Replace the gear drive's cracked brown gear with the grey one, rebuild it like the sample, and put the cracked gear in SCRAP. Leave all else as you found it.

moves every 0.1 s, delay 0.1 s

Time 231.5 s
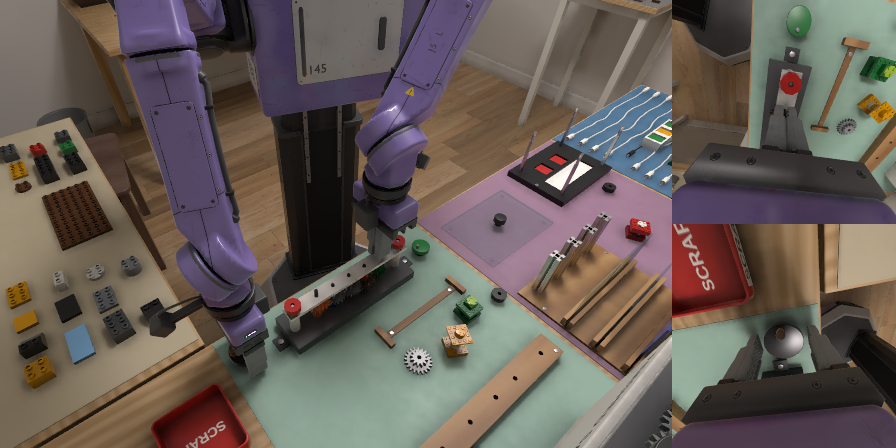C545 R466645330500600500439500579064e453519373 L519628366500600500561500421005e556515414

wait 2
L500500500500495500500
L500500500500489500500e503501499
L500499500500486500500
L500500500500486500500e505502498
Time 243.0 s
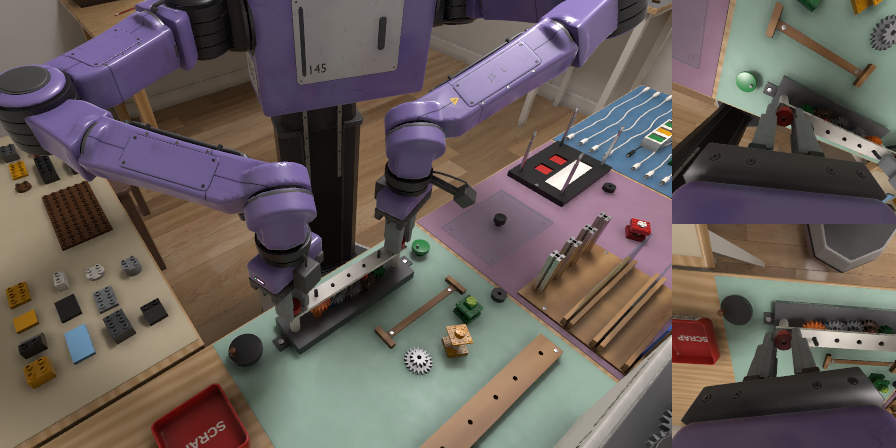C545 R485630339500600500541500591024e407565370 L528629372500600500459500409024e595541410

R501499500500416500500e500511501 L500500500500417500500e485474501
R501499500500417500500 L500500500500417500500
R501499500500417500500e500512501 L500500500500417500500e480472502
R501499500500417500500 L500500500500417500500
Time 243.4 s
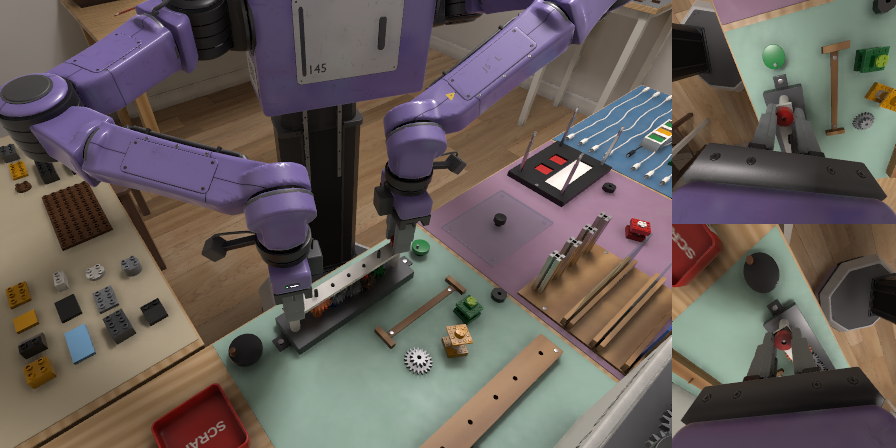C545 R485630339500600500455500589024e407568371 L528629372500600500546500411024e589532411

R501499500500416500500e501512502 L500500500500417500500e476472504
R501499500500416500500 L500500500500417500500
R501499500500416500500e500511502 L500500500501417500500
R501499500500416500500 L500500500501417500500
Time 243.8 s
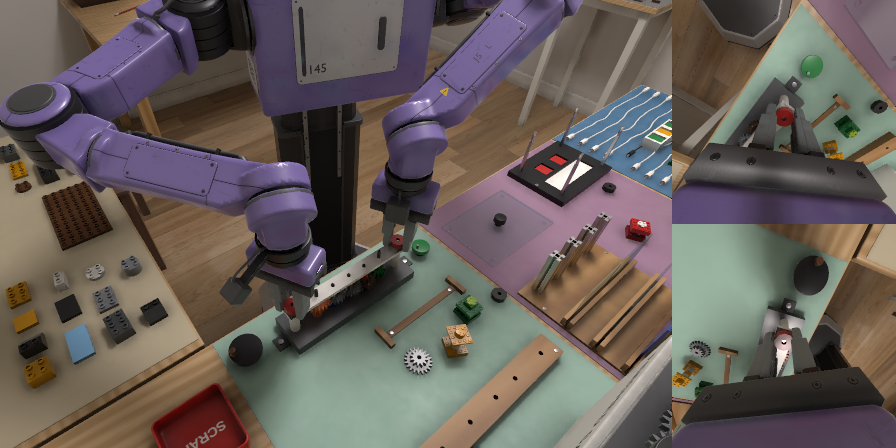C545 R485630339500600500402500520024e407571371 L528629373500600500598500481024e581523412

R501499499500416500500e501511502 L500500500500417500500e466475508
R501499499500417500500 L500500500500417500500
R501499499500417500500e501511502 L500500500500417500500
R501499499499417500500 L500500500500417500500
